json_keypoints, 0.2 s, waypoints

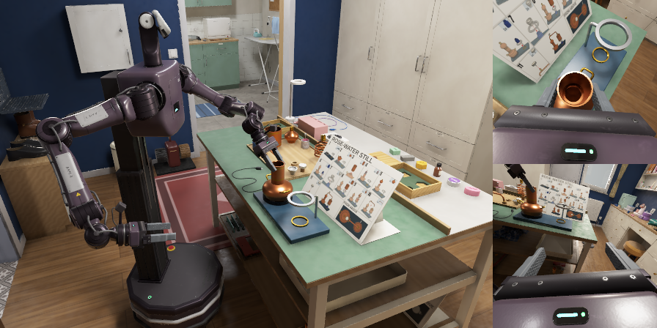R 226 -541 963, 90 40 -18, 44 -84 32, 110. L 560 -77 964, 54 -35 -76, -54 -84 0, 57. Base. Camera 576 -1394 1634, -10 89 -45, 99 10 -3
{"right": {"points": [118.4, -589.4, 984.7, 197.7, -486.5, 942.6, 254.8, -595.7, 984.2]}, "left": {"points": [494.4, -35.0, 1055.8, 539.0, -109.5, 964.4, 580.7, -44.7, 964.3]}, "base": [0.0, 0.0, 0.000]}

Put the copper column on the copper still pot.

{"right": {"points": [118.6, -589.6, 984.5, 197.9, -486.8, 942.4, 254.9, -595.9, 984.2]}, "left": {"points": [494.1, -35.2, 1053.9, 532.4, -119.5, 962.6, 586.6, -35.4, 962.6]}}
